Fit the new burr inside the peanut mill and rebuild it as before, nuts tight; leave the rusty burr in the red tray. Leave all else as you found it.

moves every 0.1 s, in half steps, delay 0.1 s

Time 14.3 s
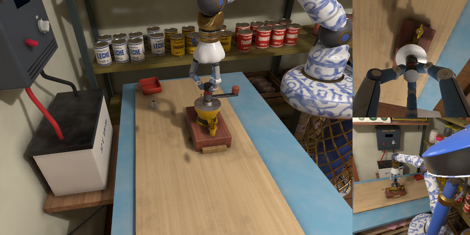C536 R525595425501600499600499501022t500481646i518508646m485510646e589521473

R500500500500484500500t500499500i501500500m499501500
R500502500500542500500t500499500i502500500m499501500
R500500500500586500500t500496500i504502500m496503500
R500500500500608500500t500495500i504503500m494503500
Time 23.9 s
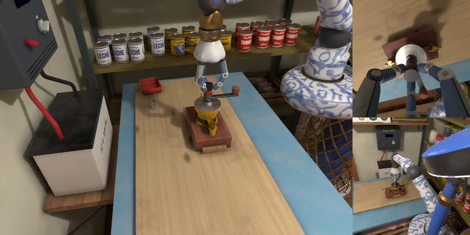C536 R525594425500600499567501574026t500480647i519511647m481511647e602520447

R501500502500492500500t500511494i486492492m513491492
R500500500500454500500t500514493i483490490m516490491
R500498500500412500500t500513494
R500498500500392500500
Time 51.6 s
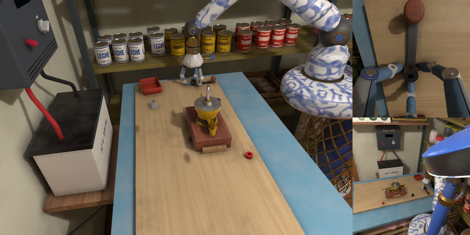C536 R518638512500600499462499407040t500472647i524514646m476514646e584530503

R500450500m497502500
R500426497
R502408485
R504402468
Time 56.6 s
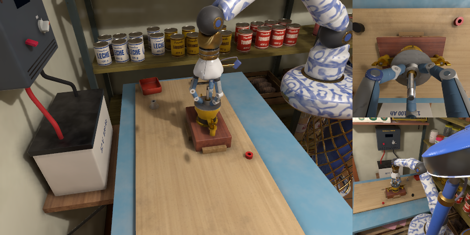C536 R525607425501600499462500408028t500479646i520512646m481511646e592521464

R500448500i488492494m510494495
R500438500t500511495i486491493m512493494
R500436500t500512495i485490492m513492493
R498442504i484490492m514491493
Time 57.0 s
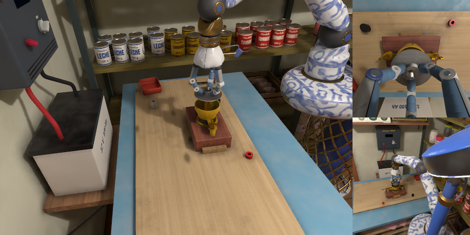C536 R525596425500600499462500408028t500479646i520512646m482511646e594518464

R494458521
R490474540m514492493
R483492568499500498500
R477506589
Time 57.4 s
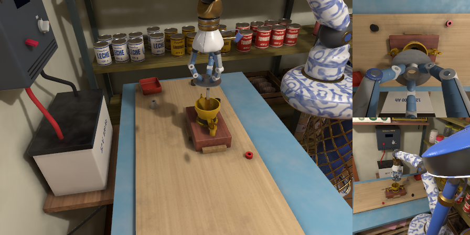C536 R524587431500600499462499408027t500479646i519512646m482511646e596516468

R475520602
R473530603
R474538600
R475544599
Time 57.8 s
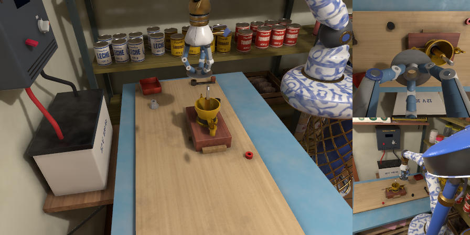C536 R519591449501600498462499408027t500479646i519512646m482511646e594516475

R477550595
R478556591501500502500
R479564585
R481570581
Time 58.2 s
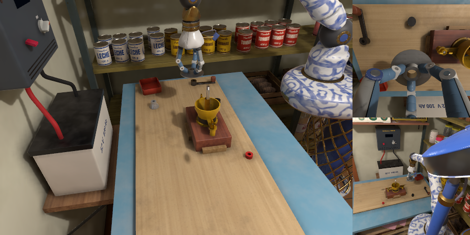C536 R513603472501600499462499408027t500479646i519512646m482511646e589520485

R483576571
R486580560
R489576545
R492572534
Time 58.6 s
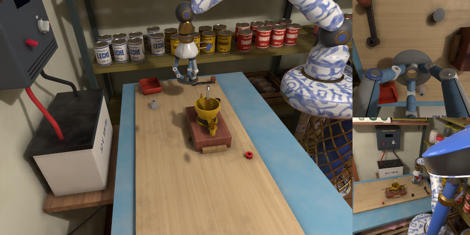C536 R510620486501600499462499408027t500479646i519512646m482511646e583528491

R496564520
R499556511
R500546506e488518495
R500536503
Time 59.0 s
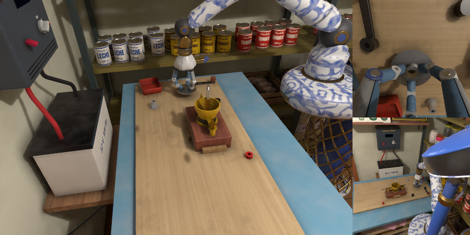C536 R509632490501600499462499408027t500479646i519512646m482511646e580532493

R502524499
R500514500t500510496i488492494m511494495
R502506499t500503499i496497499m504498499
Rt500499500i501500500m499500500
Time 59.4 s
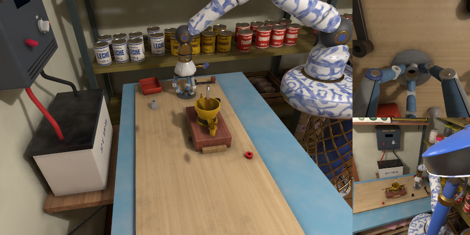C536 R509638490500600499461499408027t500480646i519512646m482511646e578535492

R500502500t500498500i501501500m499500500
Rt500498500i502501500m498501500
Rt500498500i502501500
Rt500493500i505503500m495503500
Rt500491500i507504500m493504500
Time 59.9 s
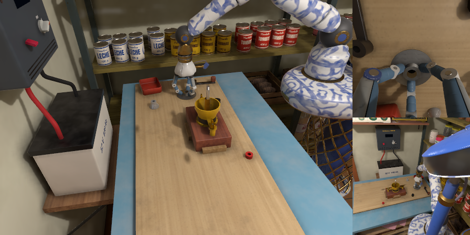C536 R509638490500600499461499408033t500476646i522513646m479512646e578535492

Rt500490500i508504500m492505500
Rt500493501i507504501m492505501
R500500500t500492501i508504501m491505501
R500492500t500490501i510505501m489506501
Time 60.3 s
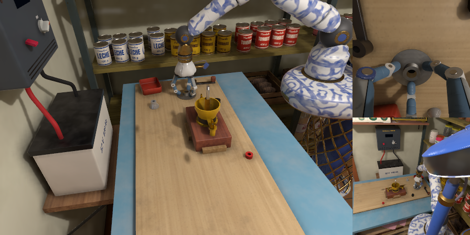C536 R509638490500600499461499408052t500466647i529517646m471517646e578535492

R502480499t500491500i509505500m491506500
R503456497t500493500i507504500m493504500
R506434492t500492500i507505500m493504500
R516420478t500489500i510506500m490505500
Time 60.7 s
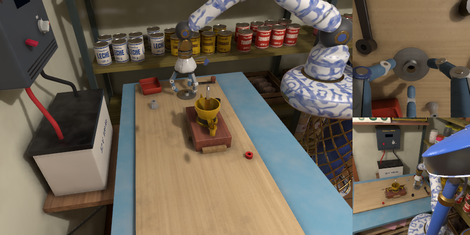C536 R509630490500600499461499408073t500456647i539522647m461522647e581530491

R531416462t500485500i513508500m487507500
R543424446t500485500i514508500m487508500
R551436437i509505500
R556448430m495503500
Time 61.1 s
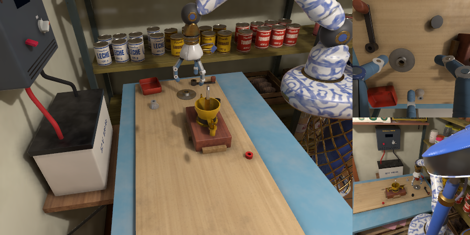C536 R516616481500600499462499408104t500440647i552530647m449530647e588521488

R560456426499500498500
R562466422
R563474421
R563482421
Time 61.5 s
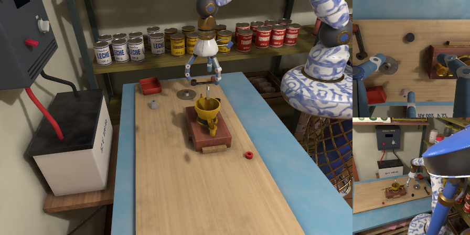C536 R529607465500600499462499408109t500438647i554531647m446531647e599511482

R559490424
R550500435
R540508449
R526514469
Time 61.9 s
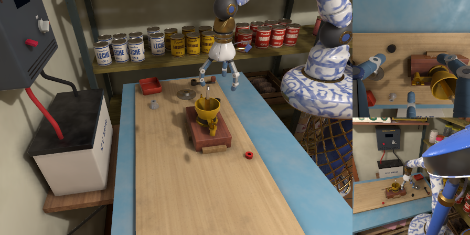C536 R541606449500600499462499408109t500438647i554531647m446531647e608506476

R514514485
hold
hold
R500500500
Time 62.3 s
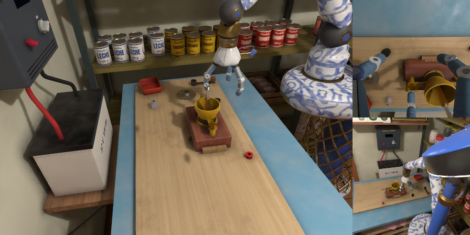C536 R543608447500600499462499408109t500438647i554531647m446531647e608506475

hold
R500502500
R500508500
R500518500
R500532500
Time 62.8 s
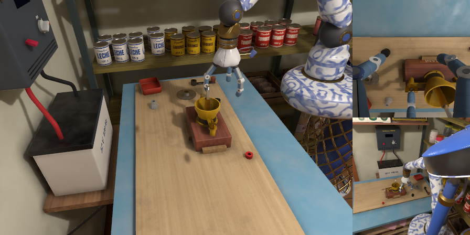C536 R543609447501600499462499408109t500438647i554531647m446531647e607506475

R500542500
R500538500
R498524501
R498512510
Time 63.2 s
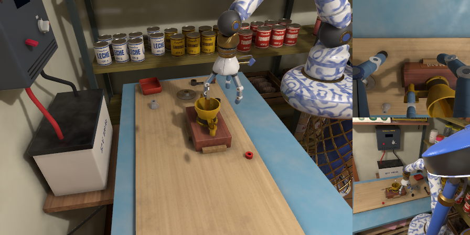C536 R543617447501600499462499408109t500438647i554531647m446531647e604509474

R495504518
R489500518
R485498513
R484500509
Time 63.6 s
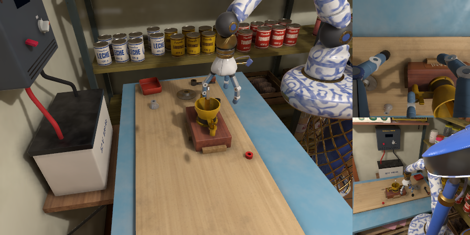C536 R541618450501600499462499408109t500438647i554531647m447531647e603509476

R484500506
R483500502
R484500500m495501499
R485500498m494502499
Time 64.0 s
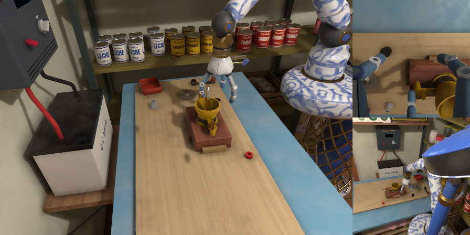C536 R538618451500600499462499408107t500438647i554531647m449530647e601510476

R483500493
R482500489m494503499
R483500483m495504499
R487500477
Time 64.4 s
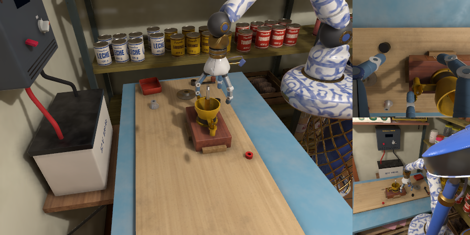C536 R535618450501600499461499408109t500438647i554531647m445529647e599512475

R494500468m497504499
R506500468m499504500
R515500471
R527498479500498500500m502504500
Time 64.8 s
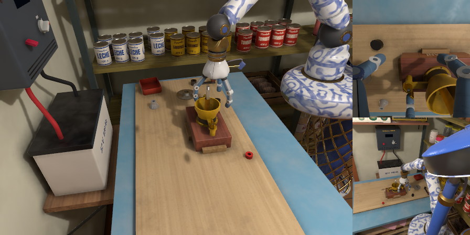C536 R535618444501600499461499408113t500438647i554531647m440531646e597513472

R532498488m505503500
R535500501m507501500
R533500513m508499501
R525498526m508497501
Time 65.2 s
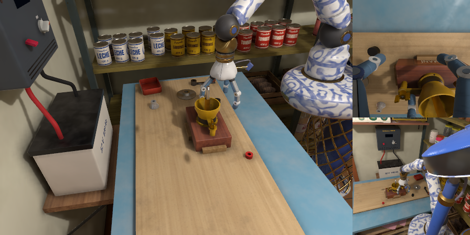C536 R542618442500600499462499407113t500438647i554531647m442537645e602510472

R515498532m507495501
R502500533m506495501
R492500534m505495501
R481498530m503495501
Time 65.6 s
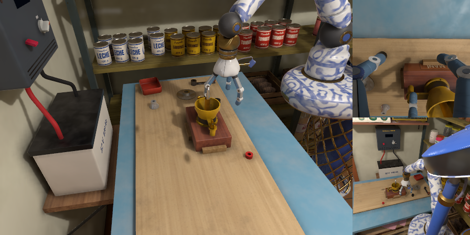C536 R543618449500600499463499407109t500437647i554531647m450536646e604508475

R472500522
R465500509m497497501
R463500498m494498500
R468502485m491499500
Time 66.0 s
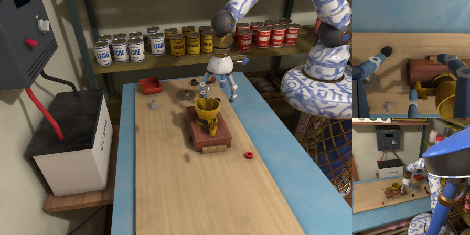C536 R538617451501600499463499407104t500437647i554531647m454531647e601510476

R475502474m490500499
R488500468m490502499
R499500466
R511498467m495504499
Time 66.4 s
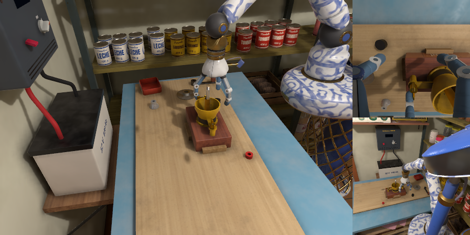C536 R534618445501600499462499408110t500437647i554531647m443527647e597513473

R519498473m497504499
R528498483m501506499
R534500494m504505500
R535500507m505502501
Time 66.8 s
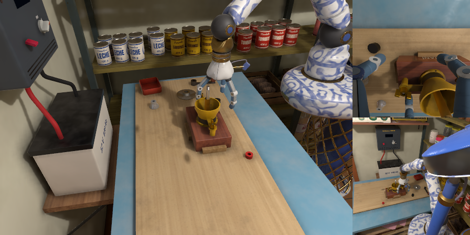C536 R539617442500600499462499408115t500438647i554531647m437532645e600511472

R530498516m508501501
R521498527m510498502
R511500533m510496502
R499500535m509494502
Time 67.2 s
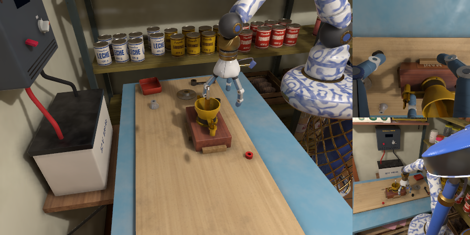C536 R544617446500600499462499407112t500438647i554531647m444537646e604508474

R487498533m507494501
R476500527
R468500518m501496500
R464500505m497497500
